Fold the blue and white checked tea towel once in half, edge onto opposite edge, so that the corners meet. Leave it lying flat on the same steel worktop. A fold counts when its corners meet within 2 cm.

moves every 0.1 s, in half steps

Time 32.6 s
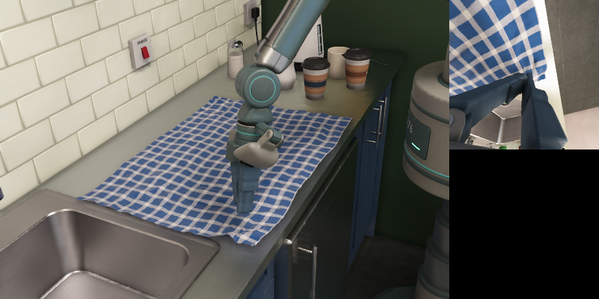C529 R503651460485597478538486409000e573519503

R506498456494504508500
R506496454495504510540
R506496456495504510522
R506496456494502508519
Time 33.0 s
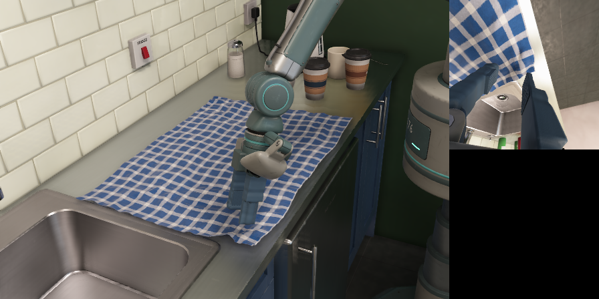C529 R504651450479595476537485408049e575520498

R506498460494502508500
R503496465494504508500
R504496480
hold
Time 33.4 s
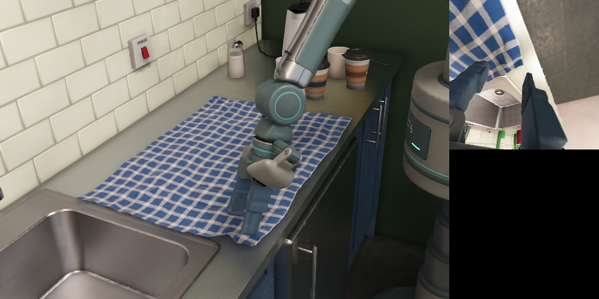C529 R505651443474593474535484408063e577520495

hold
R501496502
R501498502498500501497
R496512508
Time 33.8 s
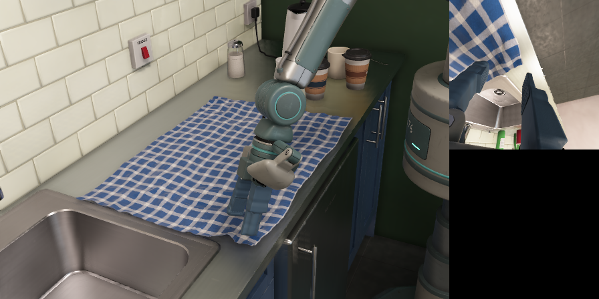C529 R505651443474593473535483408063e577520495

R492526515501500502500
R489530518
R492526515
R497514509500500500500
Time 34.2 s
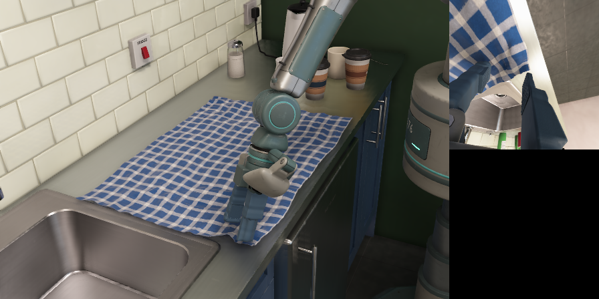C529 R503657446473593473536484408060e574524495

hold
hold
hold
R501498504
R501504504
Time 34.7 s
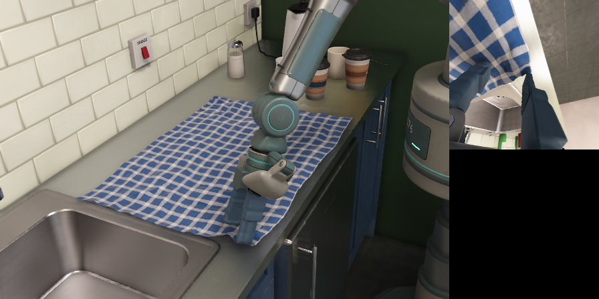C529 R502658446473593474536484408060e574525495

R503508503
R503510501
R503508501
R501508502
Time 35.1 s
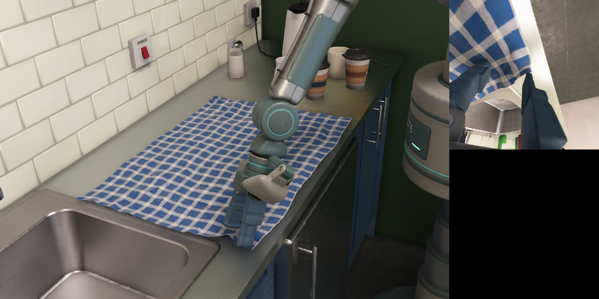C529 R502660446473593474536484408060e573527494

R503498503
R503496501
hold
hold
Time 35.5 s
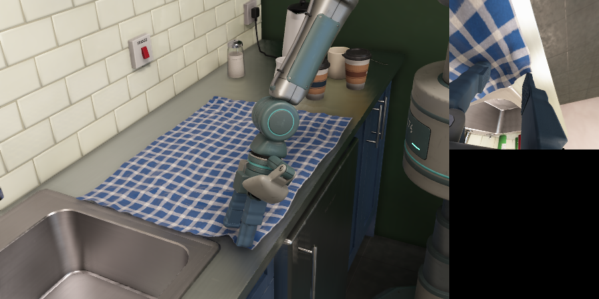C529 R502660446473593474536484408060e573527494

hold
hold
R501504502504502501500
R497510505509504503488
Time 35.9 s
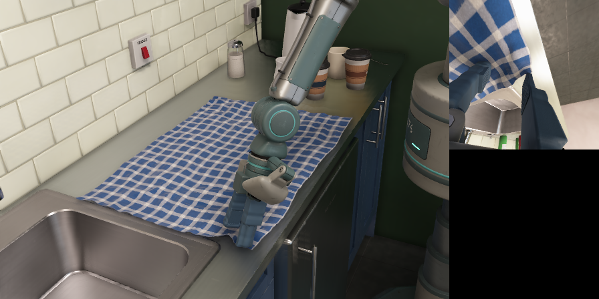C529 R502660446472593476535486407060e573527494

R494510513509504503500
R493506523505502503478
R494504527500500500500
R496504527496498499493
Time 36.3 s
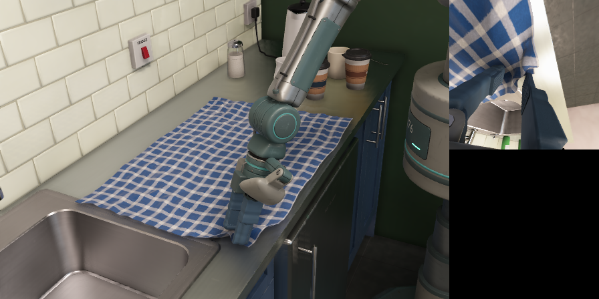C529 R500661450471593479534490407033e572527494

R496504527493498498500
R497504524492498496494
R498506520490496495500
R499506517488496496495
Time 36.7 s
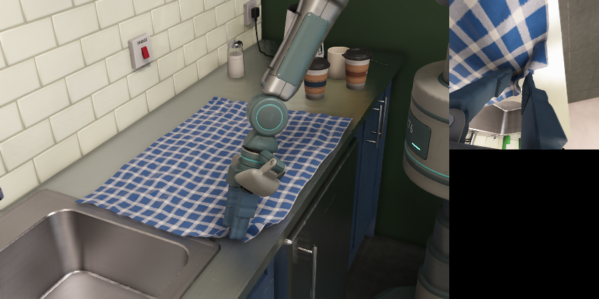C529 R499661454474592473536483408020e570527498

R501506516488494496500
R501506515488494496496
R502506512485494494500
R502504512484494495497
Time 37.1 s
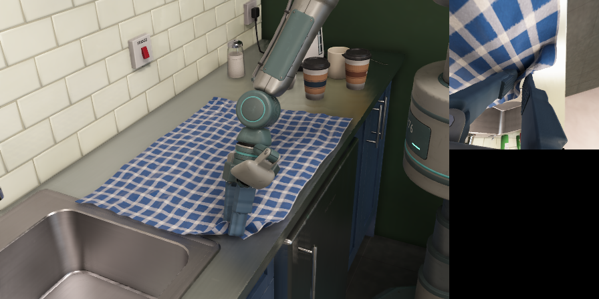C529 R499661456477591464538475411015e568528503

R501504510482492496500
R501504508484494497488
R500504506491496497500
R501504504496498499500
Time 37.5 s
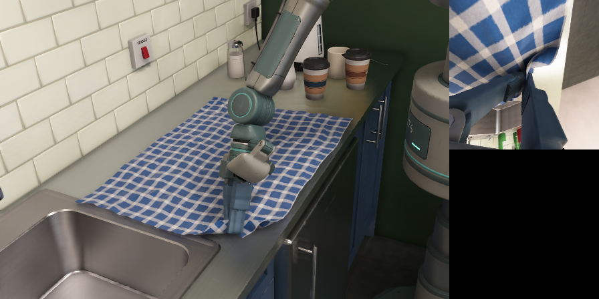C529 R498661457482587454540464416002e565529508

hold
hold
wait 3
R508494506508502499500
R515482508516506499500
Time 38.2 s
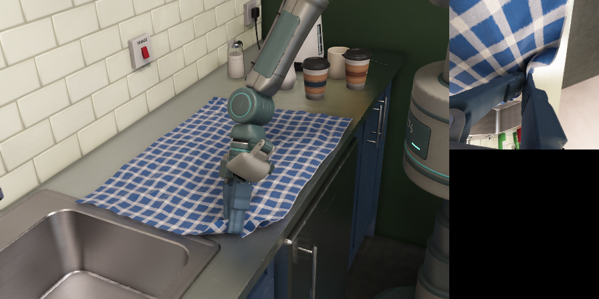C529 R498661457482587455540465415002e565529508

R522468510523510499500
R523454513527512499500
R525440523528516501500
R527430537524520503500
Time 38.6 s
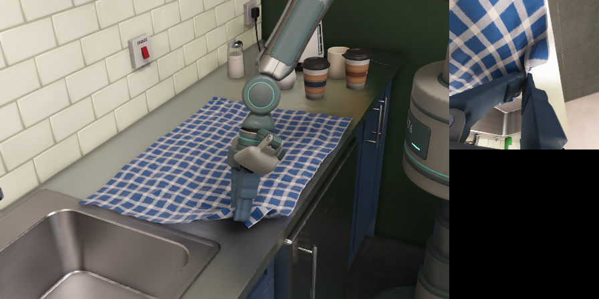C529 R502654459480593470534478409002e573519504

R526420554516526505500
R526414567507530508500
R526414573503532508500
R527418575502532506500
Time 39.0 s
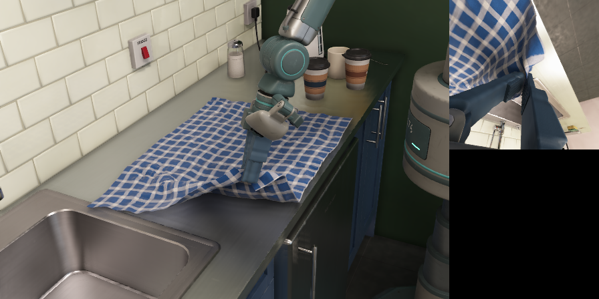C529 R508636472470594484514488402002e584503509

R526424573503534503500
R528430573504536501500
R530432572504536499500
R530434572503536497500
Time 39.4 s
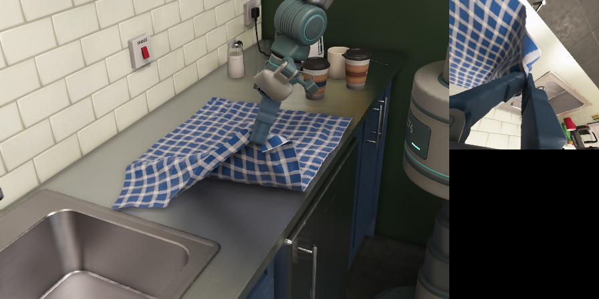C529 R513622486465594493490489401002e596492517

R533440575503538497500
R534446577503538497500
R535458581504536499500
R539470586503536497500
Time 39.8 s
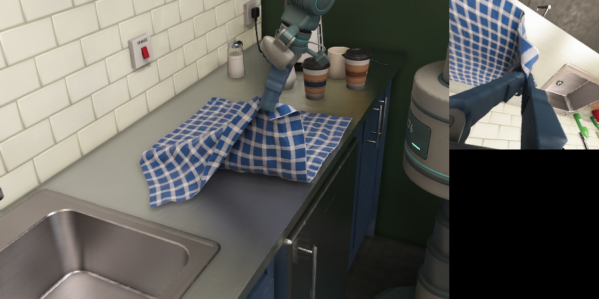C529 R519611502466594504465491407002e606484524

R541478587503538497500
R540478590503538497500
R541482587503536497500
R543490587503536497500
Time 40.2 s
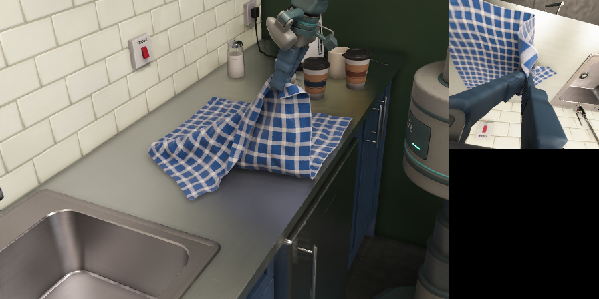C529 R527607520470595513442493419002e613480530

R545504586503536497500
R545514584503536497500
R546518584503536497500
R546520584503536497500
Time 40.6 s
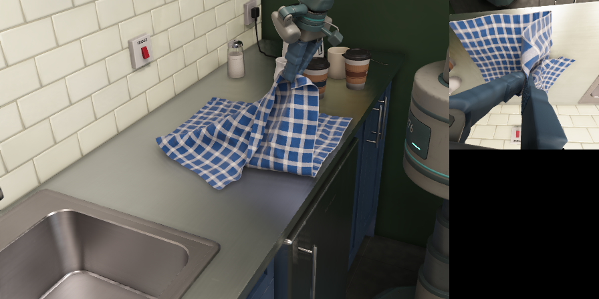C529 R536609537477595521423495436002e616479535

R548526583503536497500
R548536583503536495500
R550550582501534496500
R549560579501530497500
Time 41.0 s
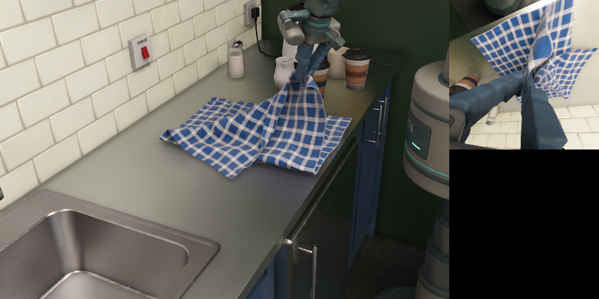C529 R546617555485595527409498458002e613480539

R547568573502526499500
R547572567501524497500
R544574557501520497500
R537568549502514499500
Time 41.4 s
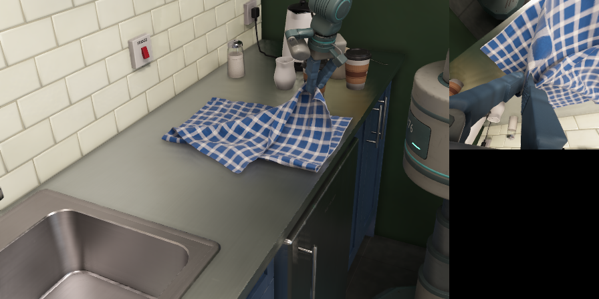C529 R555632569492595529404500474002e602485546

R531556536502510499500
R525540525500508500500
R515522512
hold
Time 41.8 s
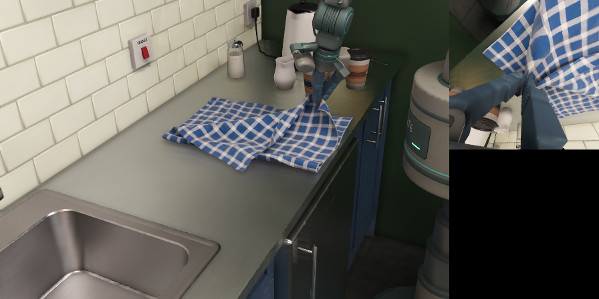C529 R560642575494595529402500479002e594490550

hold
hold
hold
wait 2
R501500497
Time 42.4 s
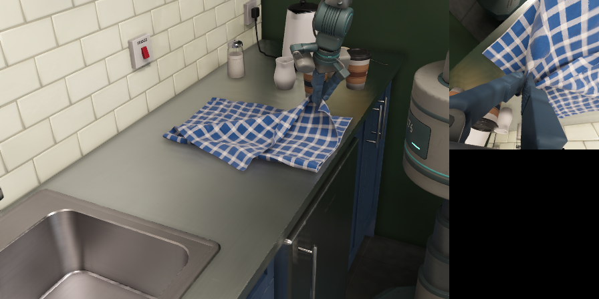C529 R560642575494595529402500479002e594490550

hold
hold
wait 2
R506516511
R509538522
